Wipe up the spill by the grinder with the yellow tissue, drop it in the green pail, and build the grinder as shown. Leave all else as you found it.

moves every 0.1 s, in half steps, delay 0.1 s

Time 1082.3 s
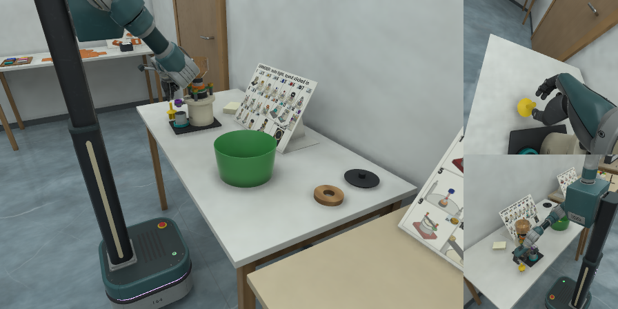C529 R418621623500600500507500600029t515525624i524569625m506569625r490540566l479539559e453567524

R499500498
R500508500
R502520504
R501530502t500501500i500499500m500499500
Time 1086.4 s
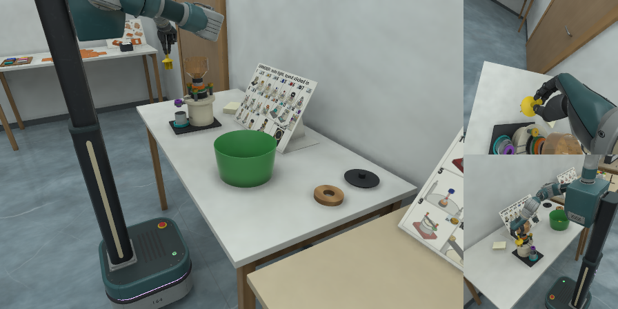C529 R424560620500600500506500600005t516535624i524556625m506554625r489543556l478542551e483520535

R571424455e553422437
R579434453
R585442455
R588448457
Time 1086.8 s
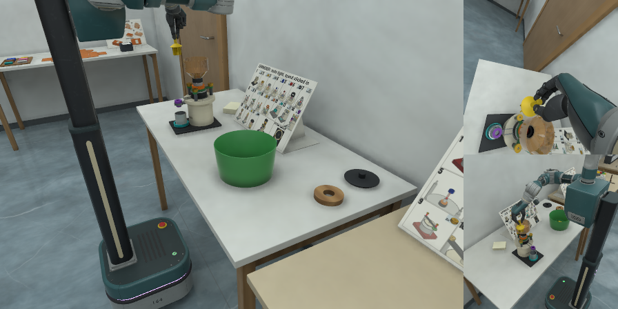C529 R440545610500600500507500600005t516535624i524556625m506554625r489543556l478542551e493508521

R587458460500500500500e525496422
R569488467e517516433
R543522478
R519542493
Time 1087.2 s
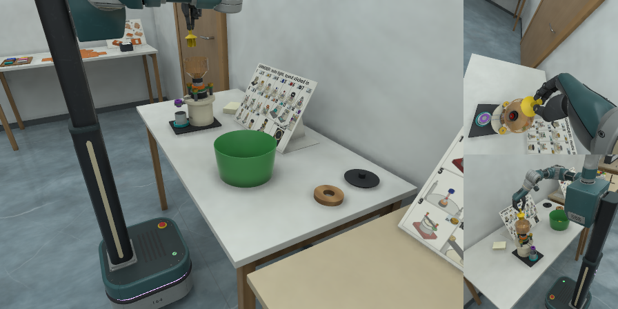C529 R456539602500600500507500600005t516535624i524556625m506554625r489543556l478542551e496510507

R503544501
R496530502
hold
R497500499
